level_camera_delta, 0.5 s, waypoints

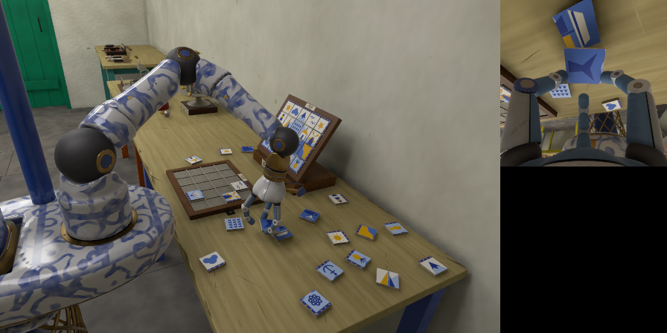R 53 567 742, -18 98 -2, -37 -9 -92, 46, tips 0 -35 147, 30 20 147, -20 11 143. Base. Camera 626, 2 47 88, 100 -4 0

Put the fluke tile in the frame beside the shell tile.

R454489555497434506486t500510497i492487496m500500500 B500500500
